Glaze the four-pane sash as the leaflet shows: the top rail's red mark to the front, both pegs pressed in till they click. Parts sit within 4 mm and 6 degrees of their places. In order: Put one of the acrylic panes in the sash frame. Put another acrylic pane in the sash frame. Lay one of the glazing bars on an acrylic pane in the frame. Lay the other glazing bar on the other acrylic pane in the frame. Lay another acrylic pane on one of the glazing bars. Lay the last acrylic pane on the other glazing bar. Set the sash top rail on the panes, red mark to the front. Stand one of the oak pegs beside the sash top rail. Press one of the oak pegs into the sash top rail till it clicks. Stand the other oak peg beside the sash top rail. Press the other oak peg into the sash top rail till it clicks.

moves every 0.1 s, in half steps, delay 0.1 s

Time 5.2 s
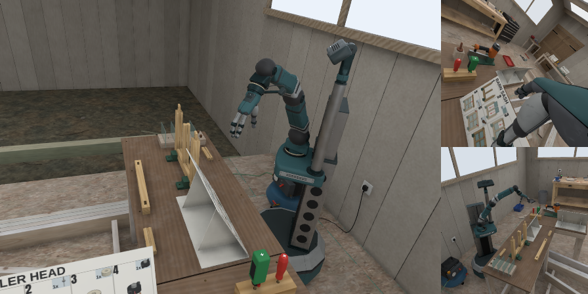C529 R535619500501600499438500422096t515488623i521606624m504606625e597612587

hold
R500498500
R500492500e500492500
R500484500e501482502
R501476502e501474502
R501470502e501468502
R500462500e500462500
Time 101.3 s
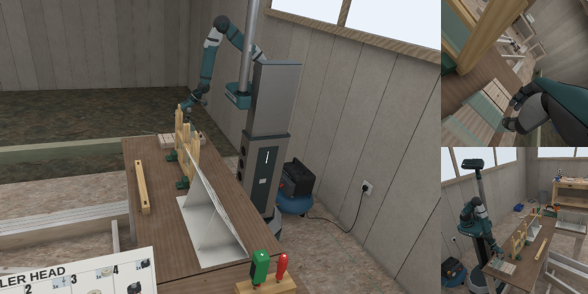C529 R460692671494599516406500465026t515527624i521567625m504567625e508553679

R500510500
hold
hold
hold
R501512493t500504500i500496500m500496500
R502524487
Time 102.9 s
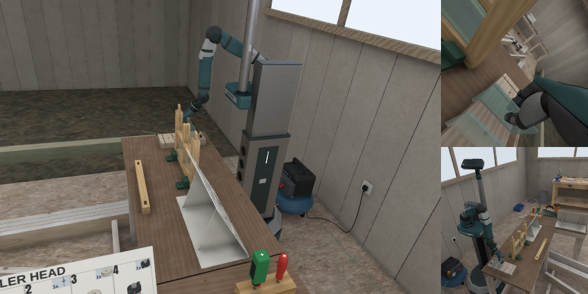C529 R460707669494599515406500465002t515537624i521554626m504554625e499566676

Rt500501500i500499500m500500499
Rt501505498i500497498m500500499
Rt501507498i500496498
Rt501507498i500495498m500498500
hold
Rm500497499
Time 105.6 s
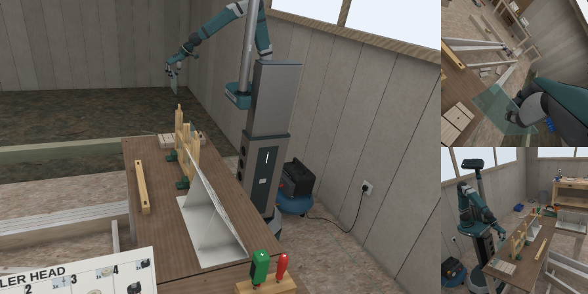C529 R444625669494599515406500466000t515538624i522552625m504553625e548526684

hold
hold
hold
B498500500
B492500500
B482500501
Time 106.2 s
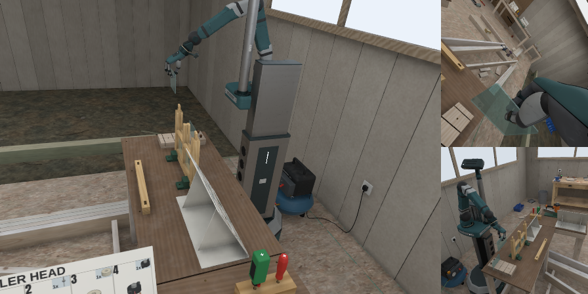C529 R444624669494599515406500466000t515538624i522552625m504553625e548526684

R503498496 B471500501
B461500502
B453500502
B446500502
B439500502
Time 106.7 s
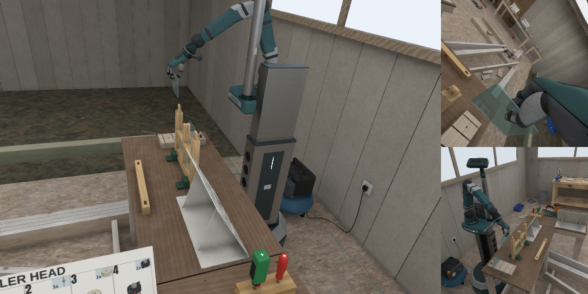C529 R449624654494599515406500466000t515538624i522552625m504553625e553526669

B434500502
B430500503
B428500503
B427500503
B428500503
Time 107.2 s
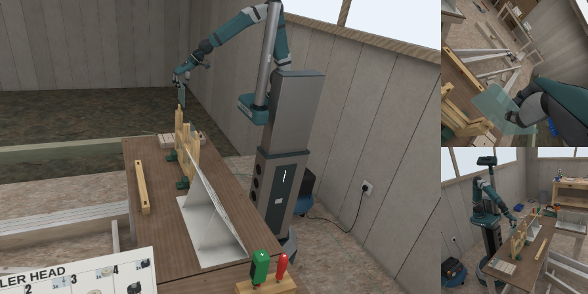C529 R463624617494599515406500465000t515538624i522552625m504553625e565526637

B430500503
B433500503
B438500502
B445500502
B452500502
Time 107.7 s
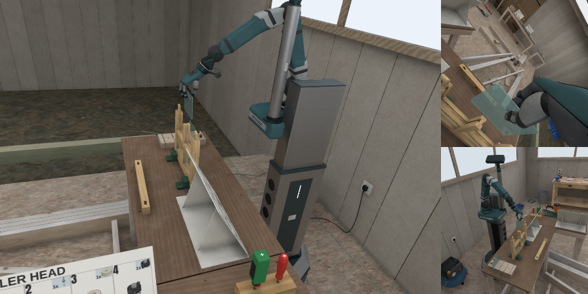C529 R475624584494599515407499464000t515538624i522552625m504553625e578526604

B461500501
B470500501
B479500501
B489500500
hold
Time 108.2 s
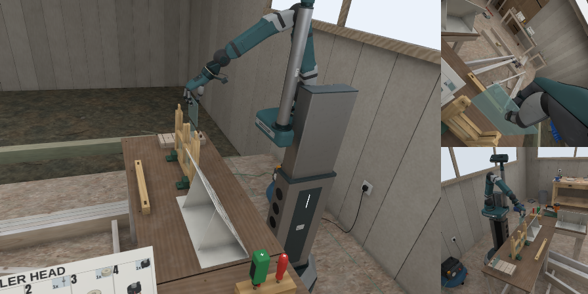C529 R481624567494599515407499464000t515538624i522552625m504553625e584526586

hold
hold
hold
R493506513501502502500
R487514526503502505500
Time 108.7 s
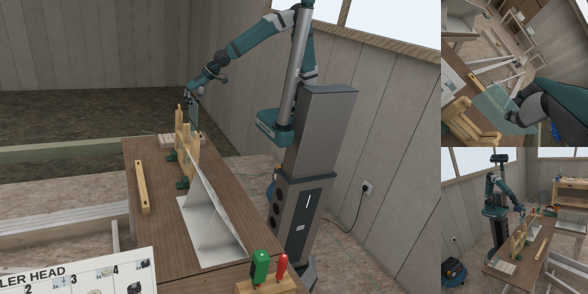C529 R481624568494599515407499464000t515538624i522552625m504553625e585526585

R490530519
R497542504
R503542496
R502534499t500507498
R503522501
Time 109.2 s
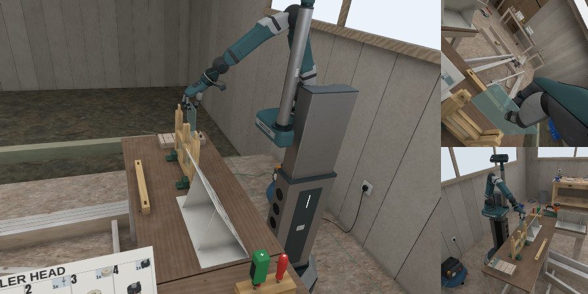C529 R479632571492598516406498465000t515538624i522552625m504553625e580527585

R502514499
R501506497498500501500
hold
R500500500500500500500
hold
hold
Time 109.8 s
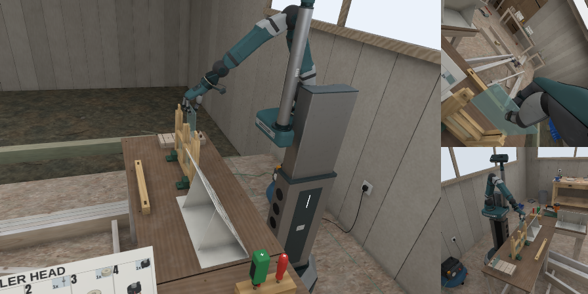C529 R479635570491598516406497465000t515538624i522552625m504553625e578528585

R500504500
R501508502
R501514502
R500516500
R500516500
R502518499
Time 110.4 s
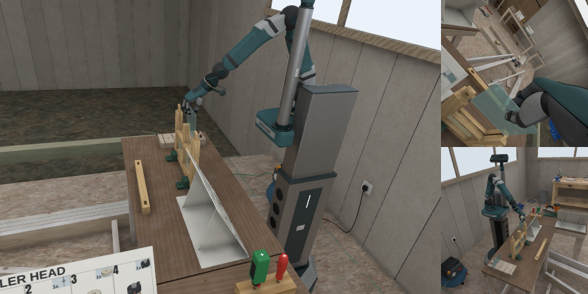C529 R479638571491598516406498465000t515538624i522552625m504553625e576529585

R503518501
R500516500
hold
hold
hold
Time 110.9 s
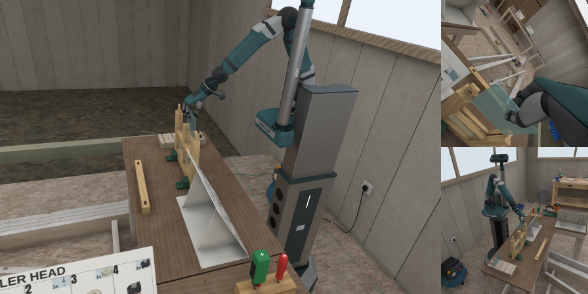C529 R479642570491598516406498465000t515538624i522552625m504553625e574530585

R503522501
R503548501
R500570500
R499576498
R500568500
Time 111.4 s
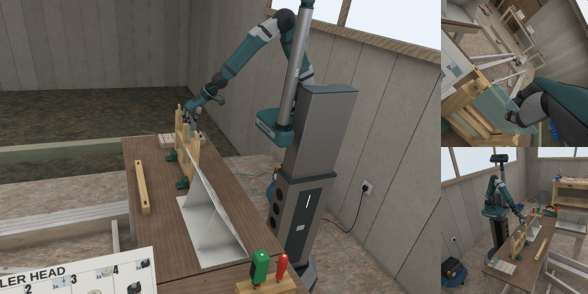C529 R480648571491598516406498465000t515538624i522552625m504553625e568533584

R502552499
R500534500
R502524499
R500516500
R503514501
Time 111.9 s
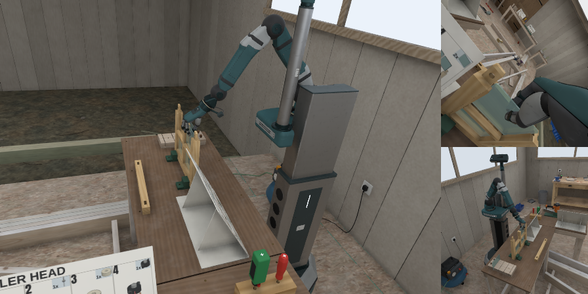C529 R479662570492598516406498465000t515538624i522552625m504553625e559538583

hold
R500502500
hold
hold
hold
R500498500t500504499i499497499m500499500
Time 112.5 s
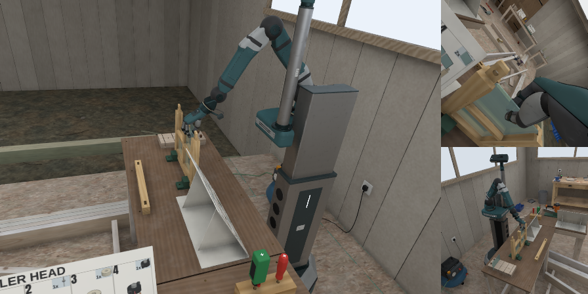C529 R480665570491598516406497465000t515538624i522552625m504553625e558539582

R500494500t500501500i500499500m500499500
R500476500t500498500i500502500m500502500
R501454502t500496500i500504500m500504500
R503420501t500492500i500513501m500510500
R508398502497502504500t500489500i500514500m500513500
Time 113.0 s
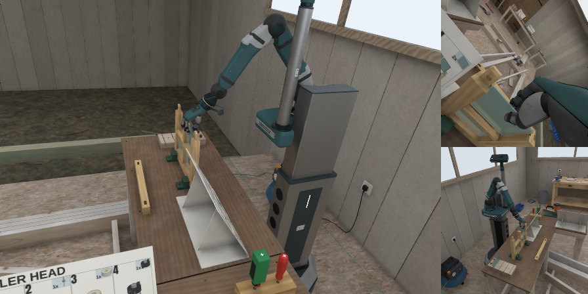C529 R480658570491598516406497465005t515535624i521555626m504556625e561537583

R537404514493508520500t500492500
R567430527488512536500t500496500i500504499
R575462529486514542500
R562484525488512536500
R536498515493506520500
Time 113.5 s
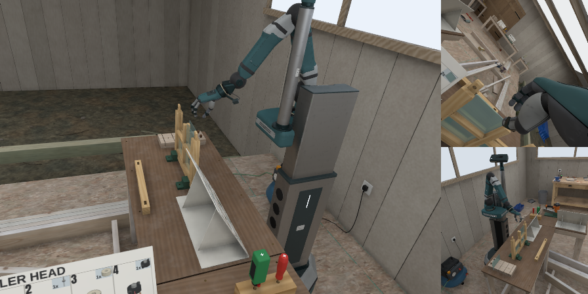C529 R491639575469595509408472474026t515526625i522567625m504567625e583526586

hold
hold
R501500502500500500500
hold
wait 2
B505500500
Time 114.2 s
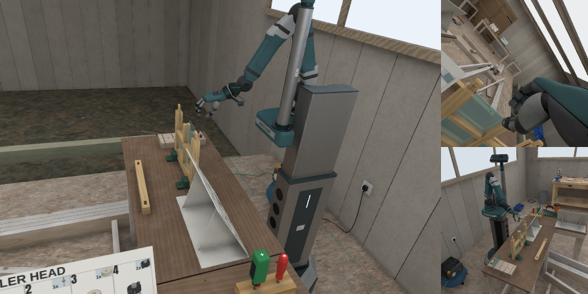C529 R494639576463593508409466476026t515526625i522567625m504567625e586525587

B514500500
B525500500
R497502506 B535500499
B544500498
B551500497
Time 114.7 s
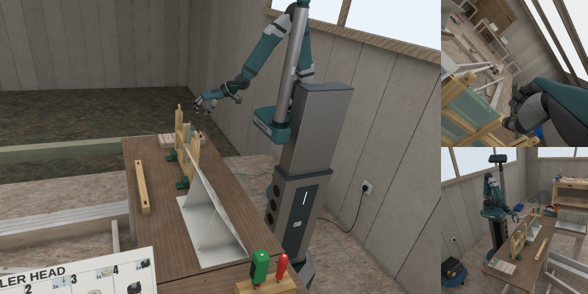C529 R490639584463593508409466476026t515526625i522567625m504567625e582525595

B558500497
B564500497
B569500498
B572500497
B573500497
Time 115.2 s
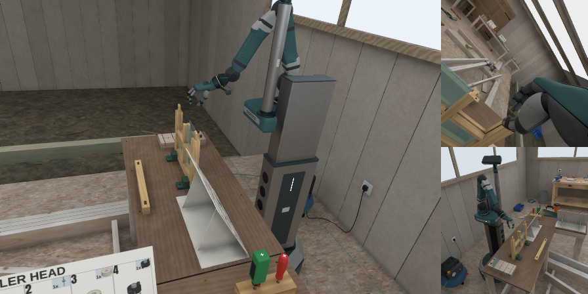C529 R479639614464593508409466477026t515526625i522567625m504567625e571525624

B572500497
B569500497
B565500497
B560500498
B554500498
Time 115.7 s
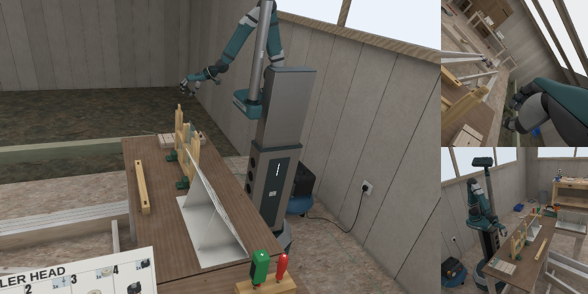C529 R467639649464593509409466477026t515526625i522567625m504567625e559525658

B546500498
B537500499
B527500499
B517500500
hold
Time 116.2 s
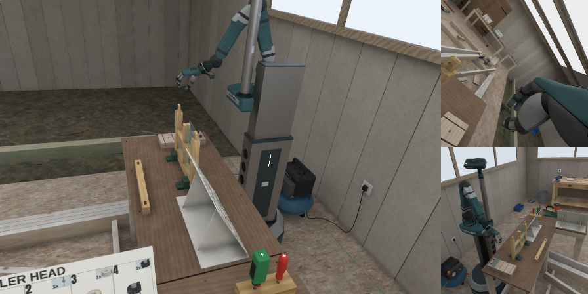C529 R459639670464593509408466478026t515526625i522567625m504567625e551525679

hold
hold
hold
hold
R487526501503498494500
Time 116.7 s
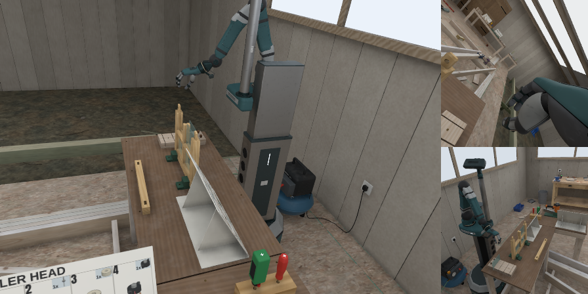C529 R458639672464593509408466478026t515526625i522567625m504567625e551525681

R475554500508496489500
R471590505510494481500
R482612508513494477500
R515622510512492475500
R547616511513492477500
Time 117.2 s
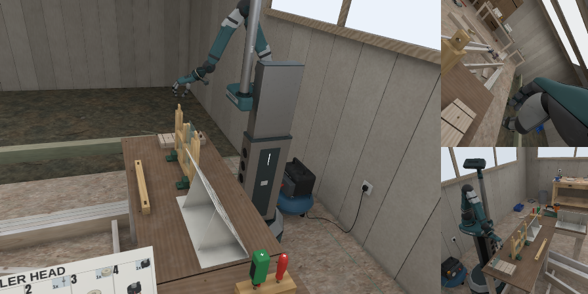C529 R454656673475596514406479473026t515526625i522567625m504567625e534532680

R570598511510492481500
R577582512507494484500
R569576510505496488500
R554574507504498491500
R531568503502498495500
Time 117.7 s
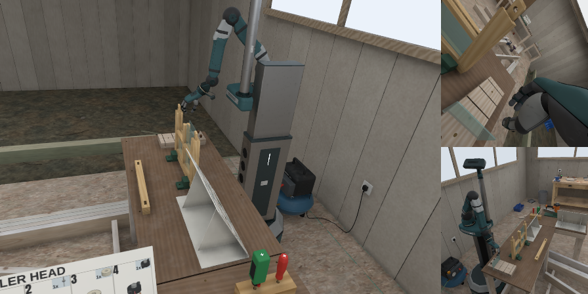C529 R470681676489597521406497466026t515526625i522567625m504567625e518543679

R517554502
R507538501
R503524501
R500512500
hold
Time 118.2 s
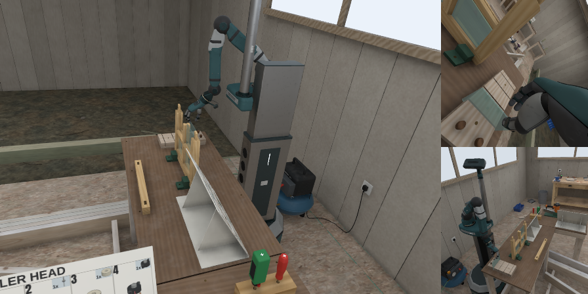C529 R475694676492597521406500465026t515526625i522567625m504567625e508554679

hold
hold
R501512493499500498500t500506500i500496500m500495500
R498524488498498496500
R498534488t500506500i500495500m500495500
R499536494t500505500i500495500m500495500
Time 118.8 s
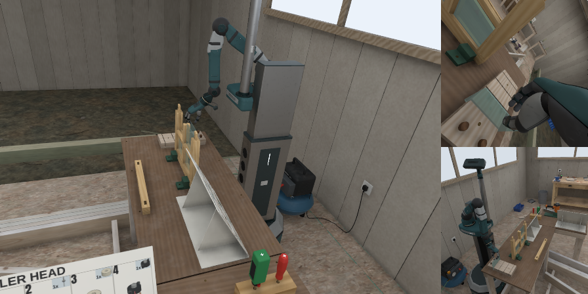C529 R475697675493598521406500465019t515530625i522564625m504564625e506556678

R502536499t500505500i500495500m500495500
R500534500t500505500i500495500m500495500
R500526500t500505500i500495500m500495500
R500516500t500505500i500495500m500495500
R500508500t500505500i500495500m500494500
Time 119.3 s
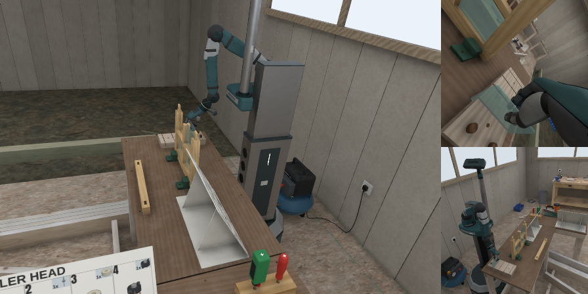C529 R475706674493598521406501465005t515537625i522557625m504557626e501565677

Ri500495500
Rt501505498i499498499m500499499
Rt501509496i499497498m500499498
hold
Rt501510497i500495498m501496498
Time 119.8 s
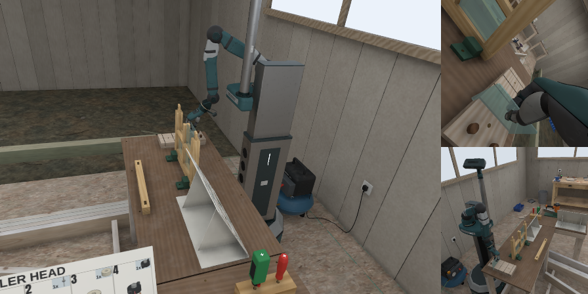C529 R475707674493598521406501465000t515540625i521554626m504554626e500566677

Rt501509498
hold
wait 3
R500494500
R500472500
R500442500
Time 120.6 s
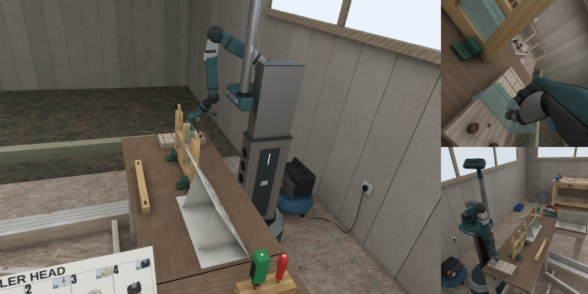C529 R475706674493598521406501465000t515540625i522554625m505554625e500566677

R498408501
R496388500
R487380501
R479378500
R466380500
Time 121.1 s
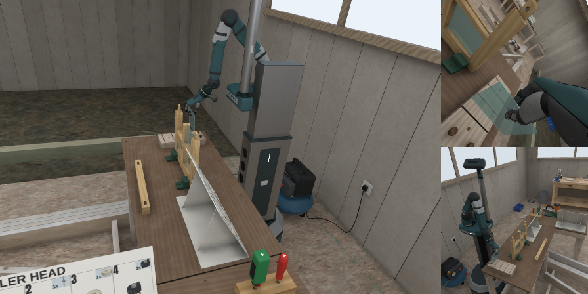C529 R473684674493598521406500465000t515541625i522554625m505554625e517544678

R455384502
R444388501500502500500
R436390499
R428390498
R428390498
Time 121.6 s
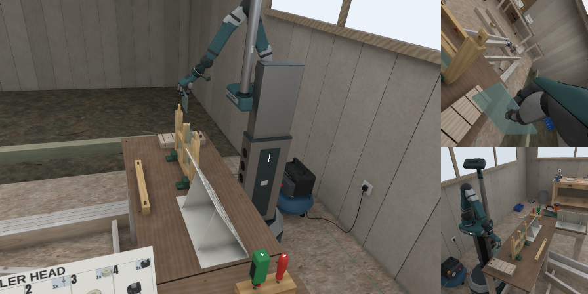C529 R460651674493598521406500465000t515541625i522554625m505554625e541529680

R431396499
R440406499
R453426501
R466446500
R478466501
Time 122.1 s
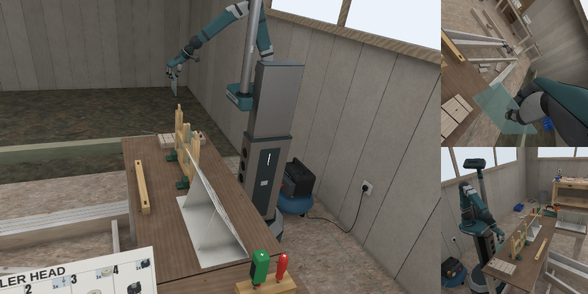C529 R444628674493598521406501466000t515541625i522554625m505554625e547527681

R486480499
R493490499
hold
hold
hold
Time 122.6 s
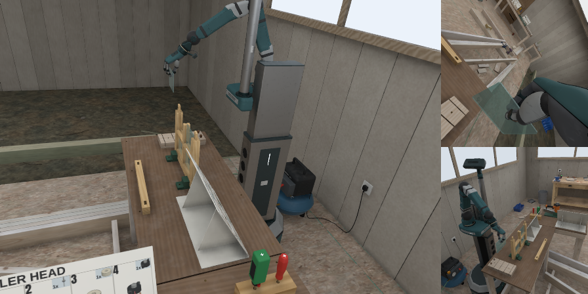C529 R442624674493598521406501466000t515541625i522554625m505554625e547527681

B497500499
B488500500
B475500500
B462500501
B451500502
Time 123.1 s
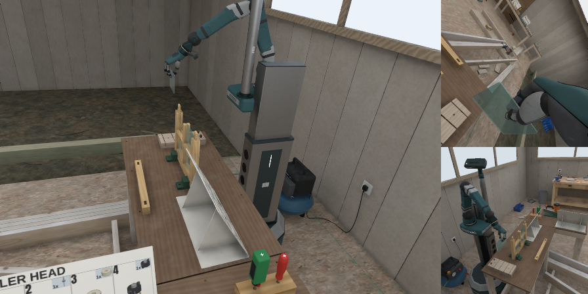C529 R444624668493598521406500466000t515541625i522554625m505554625e549527676

B443500502
B437500502
B433500502
B433500502
B436500502
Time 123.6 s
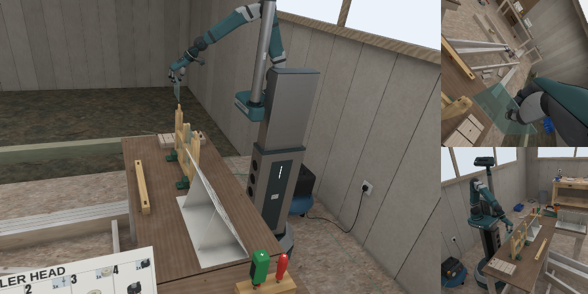C529 R455624637493598521406500465000t515541625i522554625m505554625e559527649

B442500502
B450500501
B461500501
R499500503 B474500501
B488500501
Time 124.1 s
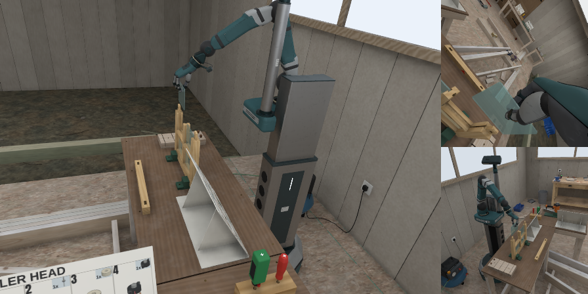C529 R464624612492597521406500465000t515541625i522554625m505554625e568527622

hold
hold
hold
hold
hold
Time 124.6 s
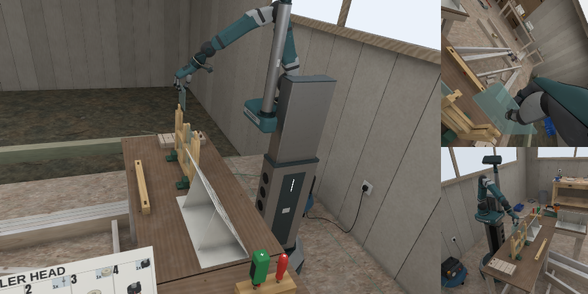C529 R464624611493598521406500465000t515541625i522554625m505554625e569527619

hold
hold
hold
R510500481498498501500
R518504467496496502500
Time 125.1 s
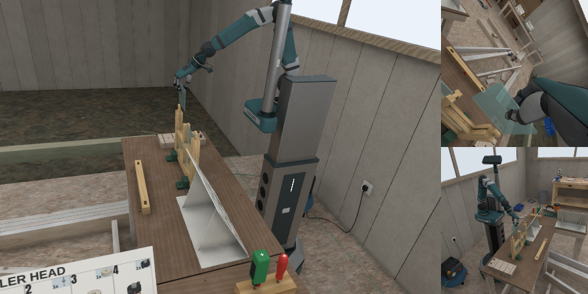C529 R464624611493598521406500465000t515541625i522554625m505554625e569527619

R517522472499496503500
R509538488501496502500
R501546497
R498540501
R500530500
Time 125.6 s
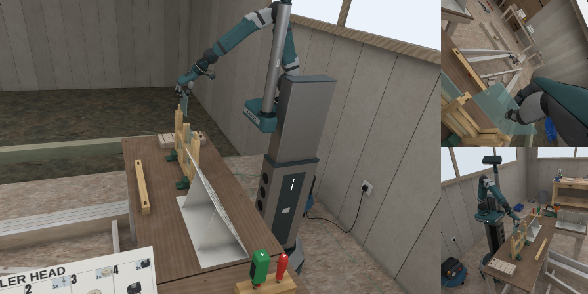C529 R467632606491598520408499462000t515541625i522554625m505554625e568527618

R502518499
R502510499
hold
hold
hold
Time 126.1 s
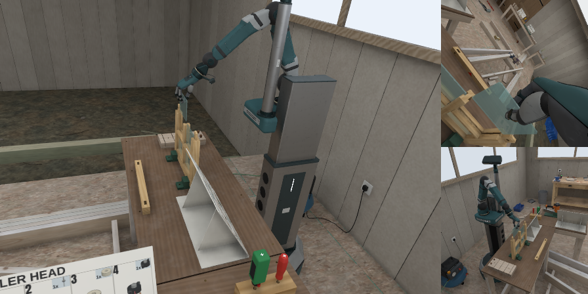C529 R467635606491598520408499462000t515541625i522554625m505554625e565528618

R501502502
R499508503
R501514502
R501516502
R500516500
R500516500
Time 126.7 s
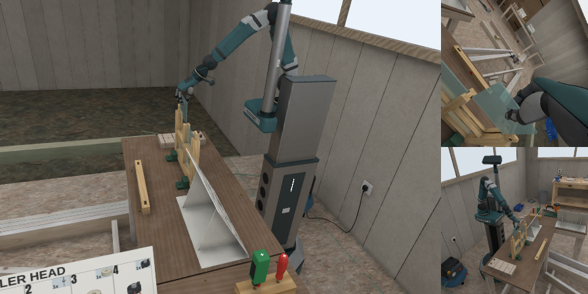C529 R467638607491597520408499462000t515541625i522554625m505554625e564529618

R500516500
R500514500
R500508500
hold
hold
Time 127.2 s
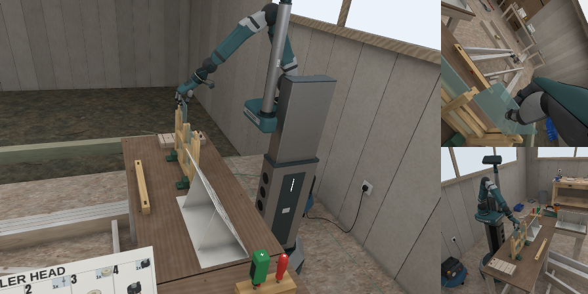C529 R467642607491597520408499462000t515541625i522554625m505554625e561530617

R503522501
R503548501
R500570500
R498578501
R500568500
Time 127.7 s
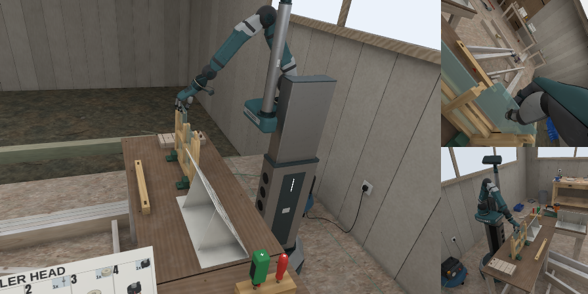C529 R467650607491598520408499462000t515541625i522554625m505554625e556533617

R502552499
R502536499
R500526500
R500516500
R500512500
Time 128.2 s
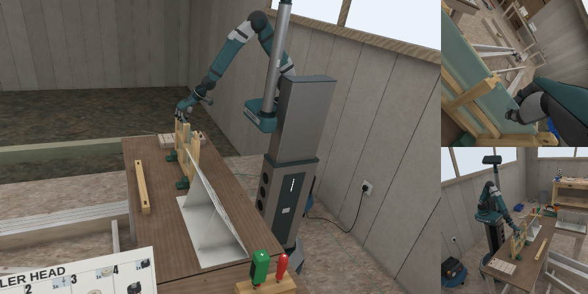C529 R467663607491598520408499462000t515541625i522554625m505554625e547538616

R502508499
R500502500
hold
Rt502509497m500496499
Rt501507498i499496499m500497499
Rt500502500i500499500m500499500
R501494502t500499500i500501500m500501500
R501478502t500497500i500503500m500503500
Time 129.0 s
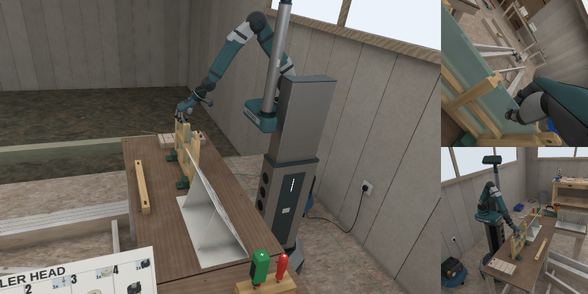C529 R467664607491597520408499462000t515540625i521555626m504554626e546539616

R500454500t500495499i500505499m500505499
R502422499t500482499i500516499m500516499
R501400506499502503500t500477500i500519500m500521500
R493408541495514507500t500481500i500517500m500518500
R483432578490528515500t500490500
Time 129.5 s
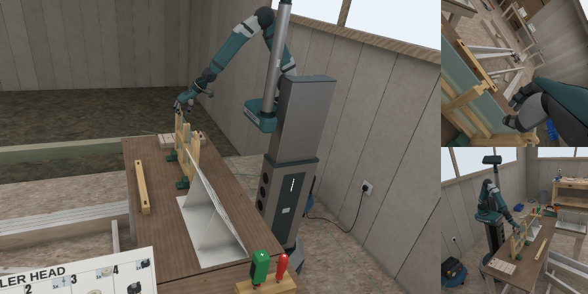C529 R467650607490597520407498462029t515525625i522569625m504569625e556533617

R477464607485540522500m500503500
R474486622484544525500
R474496631485544527500
R474498631486542528500
R476498630486540528500
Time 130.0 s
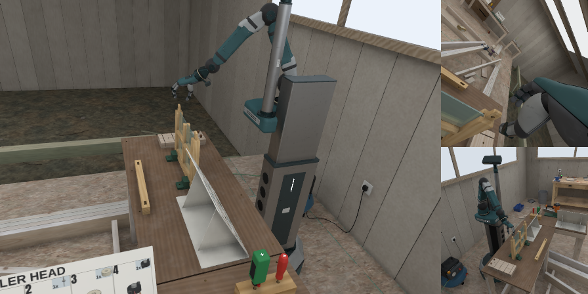C529 R461640632478597513403478495048t515515625i522578625m504578625e560530625

R478498622486536528500
R483498601490528524500
R488500573494520517500
R495500541499510510500
R500502516500504504500
